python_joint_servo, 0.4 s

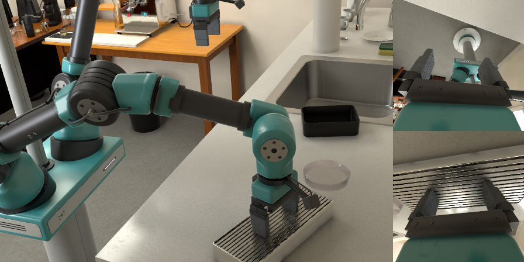R joints -6 57 54 -21 72 37, 807 -243 56, 1 0 -100, -40 -92 0, 94. L joints -17 9 104 -20 74 24, 499 263 286, 0 0 -100, 0 -100 0, 94. Camera 987 -1039 715, -35 81 -47, 93 35 -10
right.servo_j([-0.108, 0.995, 0.948, -0.369, 1.254, 0.646])
right.gripper.move(0.094)
left.servo_j([-0.300, 0.160, 1.812, -0.347, 1.293, 0.417])
left.gripper.move(0.094)

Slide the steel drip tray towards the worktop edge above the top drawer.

right.servo_j([-0.107, 0.901, 1.170, -0.389, 1.133, 0.639])
left.servo_j([-0.300, 0.161, 1.811, -0.347, 1.294, 0.417])
